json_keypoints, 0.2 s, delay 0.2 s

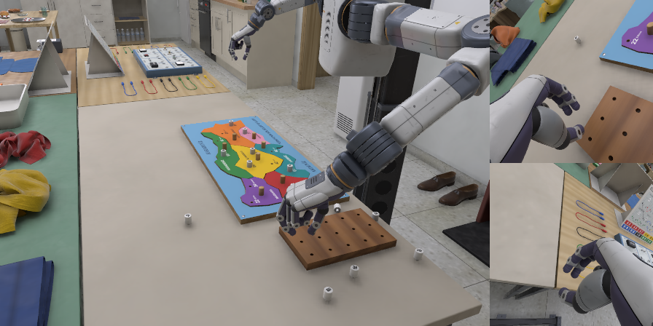R 399 -479 169, 0 0 -100, 100 0 0, 23, tips 15 28 124, 24 66 125, 6 66 125, -10 40 66, -21 40 59. L 278 649 72, 1 -2 -100, -99 15 -2, 22, tips 15 -28 125, 24 -65 125, 7 -65 125, -10 -40 66, -21 -39 59. Base. Camera 406 1294 549, -2 -89 -46, -100 1 1
{"right": {"points": [399.3, -479.2, 288.8, 377.8, -479.4, 168.8, 420.5, -479.3, 168.8], "thumb": [15.1, 28.0, 123.9], "index": [24.3, 65.8, 124.8], "middle": [6.4, 65.7, 124.9], "ring": [-10.2, 40.1, 66.1], "little": [-21.3, 39.6, 59.0]}, "left": {"points": [276.0, 651.9, 192.1, 256.7, 652.4, 71.8, 298.4, 646.0, 72.5], "thumb": [15.2, -28.1, 124.5], "index": [24.0, -65.4, 125.5], "middle": [6.6, -65.1, 125.5], "ring": [-9.7, -40.0, 65.9], "little": [-21.3, -39.2, 59.5]}, "base": [0.0, 0.0, 0.000]}

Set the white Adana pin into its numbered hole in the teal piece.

{"right": {"points": [399.1, -479.2, 288.7, 377.5, -479.5, 168.7, 420.5, -479.4, 168.7], "thumb": [15.2, 27.5, 124.0], "index": [24.4, 65.9, 124.8], "middle": [6.3, 66.5, 124.9], "ring": [-10.3, 40.0, 66.1], "little": [-21.0, 39.6, 59.1]}, "left": {"points": [246.2, 751.8, 187.5, 225.1, 753.3, 67.5, 267.1, 750.0, 67.5], "thumb": [15.3, -27.9, 124.6], "index": [24.2, -64.9, 125.9], "middle": [6.6, -65.3, 125.6], "ring": [-9.7, -40.1, 66.4], "little": [-21.4, -38.9, 60.1]}, "base": [-0.1, 0.1, 0.000]}
